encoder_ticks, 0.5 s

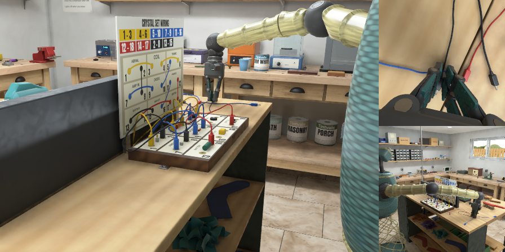R joints 106 45 46 47 -49 -82 -122, 891 -615 908, -9 18 -98, 92 40 -1, 11. Torso joints 605. Base. Camera 52 684 1219, 57 -77 -27, -80 -60 2
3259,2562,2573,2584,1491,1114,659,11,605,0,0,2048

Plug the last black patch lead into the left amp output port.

3428,2606,2490,2871,1377,1220,1111,9,604,0,0,2048
